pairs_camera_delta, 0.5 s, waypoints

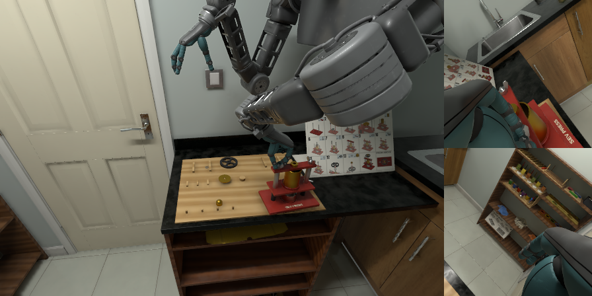R -92 -265 685, 2 86 52, -94 20 -29, 96, tips 15 -12 123, 21 106 124, 4 106 125, -13 107 122. L 197 55 709, 3 86 51, -99 9 -9, 5, tips 24 -33 124, 20 -56 126, 8 -50 123, -10 -41 59. Base. Camera 1465, -2 -86 -51

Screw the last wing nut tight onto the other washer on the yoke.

R: position x=+0 y=+0 z=-1 rotation rx=-0.1 ry=+0.0 rz=+0.0 | L: position x=-1 y=+4 z=-1 rotation rx=-0.1 ry=+0.5 rz=+1.1 grip=-5 thumb thumb_x=-12 thumb_y=-31 thumb_z=-14 index index_x=+1 index_y=+17 index_z=-8 middle middle_x=-2 middle_y=+3 middle_z=-1 ring ring_x=+0 ring_y=-1 ring_z=-2 | base forward=+0 left=+0 turn_left=+0.0
